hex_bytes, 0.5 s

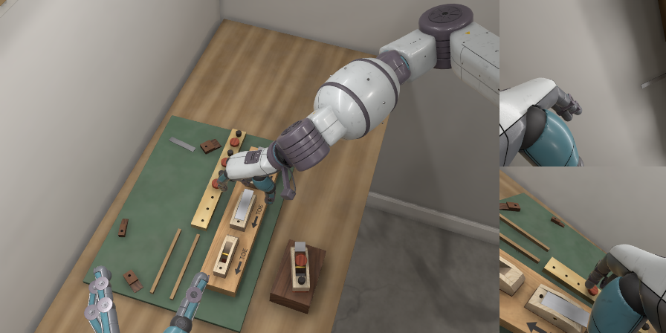R 1 1036 667, 2 100 6, -95 0 31, 61, tips 22 4 153, 22 117 154, 8 54 93. L -137 703 299, 5 -17 98, 100 -1 -5, 119, tips 22 14 152, 30 -130 154, 6 -130 154. Base. Camera 1130, 1 81 58, 100 -1 0

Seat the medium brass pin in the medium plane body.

7E380785580D7E27FFBB281A8C270981672174D800800800800800800800800800000800800800800800800800800800800800800
